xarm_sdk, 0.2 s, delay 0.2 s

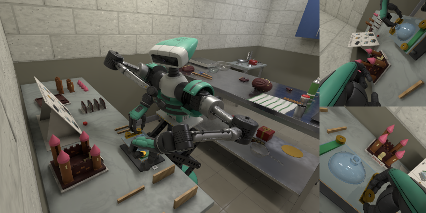R 338 61 88, 1 -2 -100, 99 12 0, 28, tips 16 20 124, 24 63 126, 6 63 126, -10 40 66, -21 39 59. L 519 366 187, 39 -13 -91, -4 99 -16, 16, tips 17 -26 107, 17 -69 108, 6 -44 74, -10 -40 66, -21 -39 60. Base. Camera 770 787 658, -55 -70 -45, -80 59 7
right.set_servo_cartesian([338.3, 60.9, 87.6, 179.7, 1.0, 97.1])
right.set_gripper_position(247)
right.move_thumb(16.0, 19.7, 124.3)
right.move_index(24.2, 62.7, 125.8)
right.move_middle(5.9, 62.5, 125.9)
right.move_ring(-10.3, 40.5, 65.7)
right.move_little(-21.4, 39.4, 59.1)
left.set_servo_cartesian([518.7, 366.2, 187.3, -169.8, 22.5, -173.5])
left.set_gripper_position(138)
left.move_thumb(17.0, -25.6, 106.6)
left.move_index(17.0, -68.7, 108.0)
left.move_middle(6.4, -43.8, 74.3)
left.move_ring(-10.0, -39.9, 65.8)
left.move_little(-21.1, -38.8, 59.7)
base.move(0.0, 0.0, 0.0)

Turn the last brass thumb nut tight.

right.set_servo_cartesian([338.5, 60.4, 88.3, 179.8, 1.0, 95.9])
right.set_gripper_position(32)
right.move_thumb(19.2, 63.4, 107.0)
right.move_index(20.7, 45.0, 117.2)
right.move_middle(4.9, 47.0, 116.4)
right.move_ring(-10.3, 40.5, 62.7)
right.move_little(-20.4, 39.5, 55.7)
left.set_servo_cartesian([518.6, 366.1, 187.3, -169.8, 22.5, -173.5])
left.set_gripper_position(137)
left.move_thumb(16.9, -24.8, 106.7)
left.move_index(16.7, -68.7, 107.9)
left.move_middle(6.4, -43.8, 74.4)
left.move_ring(-10.1, -39.6, 65.5)
left.move_little(-21.4, -39.2, 59.1)
